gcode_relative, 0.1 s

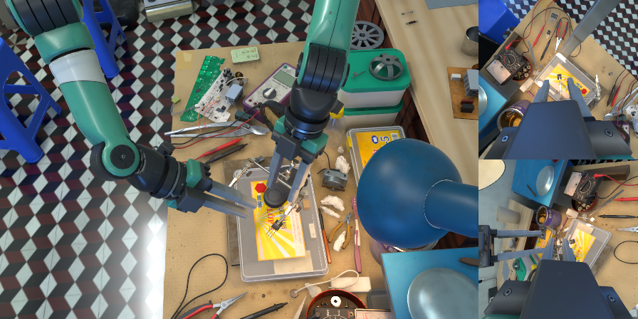R 174 36 274, 10 76 -65, 26 -65 -72, 16. L 143 106 271, 25 -25 -93, -71 -71 0, 36. Base. Camera 514 39 962, -54 -1 -84, 9 99 -6

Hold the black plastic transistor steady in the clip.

T1 G91 G1 X-0.1 Y0.1 Z-8.6
T2 G91 G1 X0.0 Y0.0 Z-8.3
